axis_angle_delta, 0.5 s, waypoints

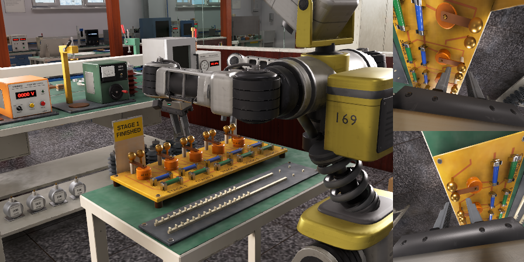R 571 -238 121, 0 24 -97, -100 -1 0, 35. L 567 -13 122, 0 -24 -97, 100 1 0, 35. Base. Camera -460 820 483, 73 -63 -27, -66 -75 -3

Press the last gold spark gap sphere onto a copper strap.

right position: -7.1 -1.7 2.8; rotation: -1.00 -0.01 0.00 4.7; gripper: 6.0
left position: -7.5 10.1 2.7; rotation: 1.00 0.01 0.00 4.5; gripper: 6.0
base: 0.0 0.0 0.0
